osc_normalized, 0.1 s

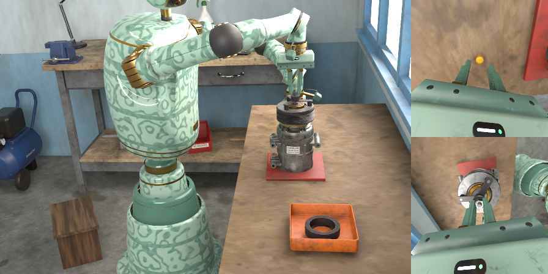R 522 -81 279, 0 -1 -100, -98 -18 1, 16. L 497 135 50, 0 0 -100, -30 -95 0, 38. Base. Camera 680 -1615 797, -27 88 -40, 96 26 -7

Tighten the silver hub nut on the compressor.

[-0.001, -0.002, -0.002, -0.006, -0.003, -0.353, 0.85, 0.000, 0.000, 0.000, 0.000, 0.000, 0.000, 0.30, 0.000, 0.000, 0.000]
